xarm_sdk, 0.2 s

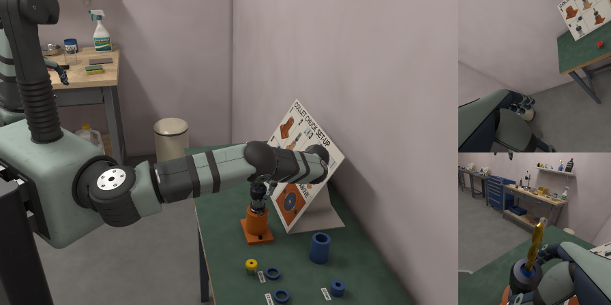R 515 -264 162, -52 25 -82, 43 90 0, 57, tips 13 4 105, 20 74 105, 5 74 106, -9 34 55. L 305 419 372, 0 0 -100, -100 0 0, 81, tips 13 10 103, 18 -89 104, 3 -89 105, -11 -90 102. Base. Camera -332 -832 895, 67 54 -51, 63 -77 1
right.set_servo_cartesian([515.0, -264.0, 161.6, 180.0, -34.9, 154.3])
right.set_gripper_position(603)
right.move_thumb(12.7, 4.3, 104.6)
right.move_index(20.3, 74.1, 105.4)
right.move_middle(5.1, 74.1, 105.5)
right.move_ring(-8.8, 33.6, 55.2)
left.set_servo_cartesian([304.7, 419.2, 372.1, 179.8, -0.1, -90.1])
left.set_gripper_position(850)
left.move_thumb(12.6, 10.3, 103.3)
left.move_index(17.8, -89.0, 104.3)
left.move_middle(3.3, -89.5, 105.3)
left.move_ring(-10.6, -90.1, 102.1)
base.move(0.0, 0.0, 0.0)

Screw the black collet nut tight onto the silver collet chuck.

right.set_servo_cartesian([514.1, -263.7, 162.7, 180.0, -35.0, 154.0])
right.set_gripper_position(606)
right.move_thumb(13.1, 4.5, 104.6)
right.move_index(20.3, 73.9, 105.4)
right.move_middle(5.1, 73.9, 105.5)
right.move_ring(-8.8, 33.7, 54.7)
left.set_servo_cartesian([303.9, 419.1, 372.4, 179.9, -0.1, -90.1])
base.move(0.0, 0.1, 0.0)
